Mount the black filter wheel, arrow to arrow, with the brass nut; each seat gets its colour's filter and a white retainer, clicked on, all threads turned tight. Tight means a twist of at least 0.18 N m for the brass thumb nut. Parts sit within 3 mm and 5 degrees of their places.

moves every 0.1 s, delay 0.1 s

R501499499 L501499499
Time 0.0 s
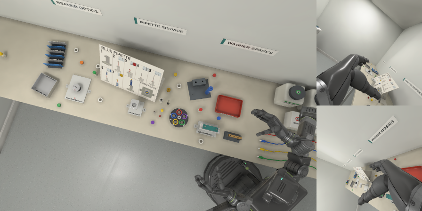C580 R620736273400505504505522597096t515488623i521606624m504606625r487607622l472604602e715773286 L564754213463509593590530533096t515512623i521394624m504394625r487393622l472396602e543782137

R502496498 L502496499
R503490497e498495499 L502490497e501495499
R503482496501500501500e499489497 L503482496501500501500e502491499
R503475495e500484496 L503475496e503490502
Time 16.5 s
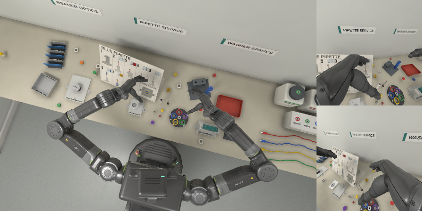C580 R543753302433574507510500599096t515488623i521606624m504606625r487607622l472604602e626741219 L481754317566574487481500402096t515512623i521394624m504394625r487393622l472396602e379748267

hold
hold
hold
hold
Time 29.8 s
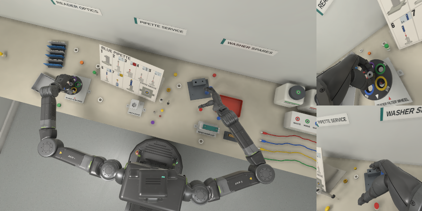C580 R568789315436574520531500595096t515488623i521606624m504606625r487607622l472604602e629755212 L359810343500600501488501401014t515470624i525442625m505440625r490457556l478458551e365757242

hold
hold
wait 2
Lt502475491i496516493m501510496
L501497498500501500500
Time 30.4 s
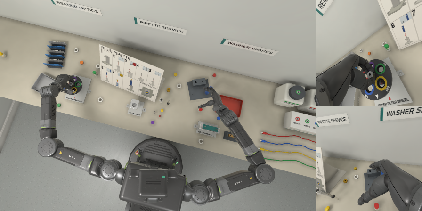C580 R568789315436574520531500595096t515488623i521606624m504606625r487607622l472604602e629755212 L359810343500600501488501401014t515470624i525442625m505440625r490457556l478458551e365757242

L502499498501502499500
L503500497502502499500
L503502497502502499500
L503503497501502499500
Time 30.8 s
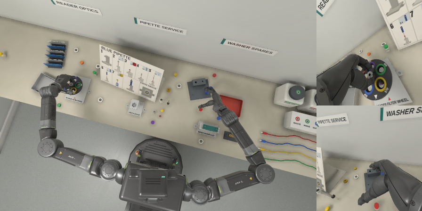C580 R568789315436574520531500595096t515488623i521606624m504606625r487607622l472604602e629755212 L360810343501600502486502401014t514470624i525442625m506439626r490457556l478458551e365757242

L501504498501501499500
L501503499
L501503499
L501505499
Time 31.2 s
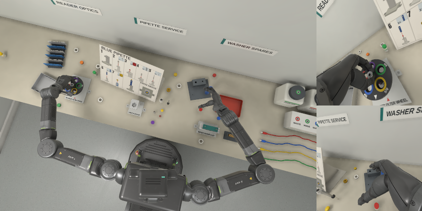C580 R568788315436574520531500595096t515488623i521606624m504606625r487607622l472604602e629755212 L360812343502600503485504401014t514470624i525443625m506439626r490457556l478458551e365757241

L500506499t505475491m500512495
L501504499
L501503499
L502503499
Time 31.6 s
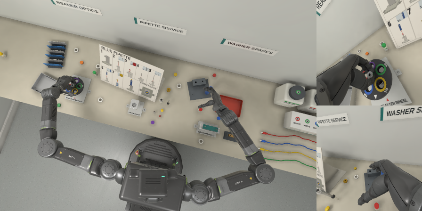C580 R568789315436574520531500595096t515488623i521606624m504606625r487607622l472604602e629755212 L360815343502600503485503401014t514470624i525443625m506439626r490457556l478458551e365757241

L501504499
L501506499
L500507499
L501505499
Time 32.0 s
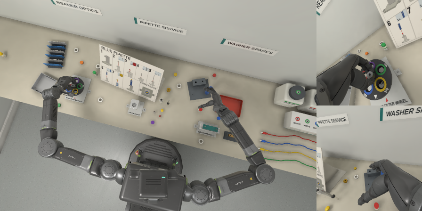C580 R569789315436574521531500595096t515488623i521606624m504606625r487607622l472604602e629755212 L360816343502600503485504401014t514470624i525443625m506439626r490457556l478458551e365757242

L501503498
L502503498
L501503499t506475491i496516493
L501503499
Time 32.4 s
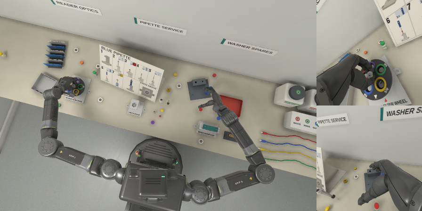C580 R568789315436574520531500595096t515488623i521606624m504606625r487607622l472604602e629755212 L360819343502600503485503401014t514470624i525443625m506439626r490457556l478458551e365758242

L501503499
L501503498
L501503498
hold
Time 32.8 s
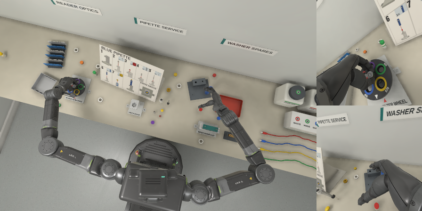C580 R568789315436574520531500595096t515488623i521606624m504606625r487607622l472604602e629755212 L360821343502600503485503401014t515470624i526443625m506439626r490457556l478458551e365758243

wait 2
Li495517492
hold
Ri499500500m500493500r500499500
Ri497500500m500467494r500480501l501492504
